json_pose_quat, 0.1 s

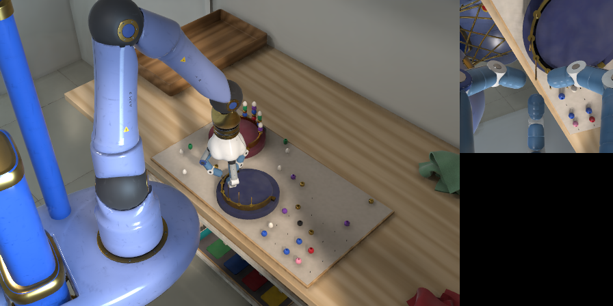R 334 46 123, 0 1 -100, 73 -68 0, 25, tips 0 -20 132, 18 11 133, -18 10 133. Base. Camera -158 -833 1141, 36 64 -68, 86 -50 -1
{"arm": {"position": [0.334, 0.046, 0.123], "rotation": [0.003, -0.918, -0.398, -0.004], "gripper": 0.025, "thumb": [0.000, -0.020, 0.132], "index": [0.018, 0.011, 0.133], "middle": [-0.018, 0.010, 0.133]}, "base": [0.000, 0.000, 0.000]}

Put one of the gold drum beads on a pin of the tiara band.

{"arm": {"position": [0.340, 0.066, 0.115], "rotation": [0.003, -0.886, -0.465, -0.003], "index": [0.018, 0.011, 0.134], "middle": [-0.018, 0.010, 0.132]}}
